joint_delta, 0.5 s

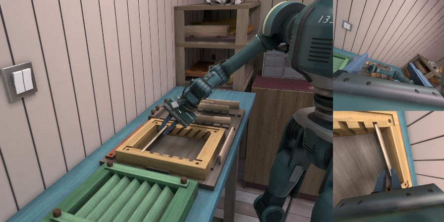R joints 43 27 -61 101 11 -94 2, 536 -167 84, 57 -28 -77, 59 -51 63, 15. L joints 82 43 -8 143 -89 84 67, 284 101 574, 59 -78 -18, -71 -62 35, 110. Torso joints 486. Base. Camera 713 720 529, -19 -90 -38, -97 22 -4

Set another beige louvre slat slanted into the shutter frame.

R420538589625510393661512 L501500500500500500501500 B500500500
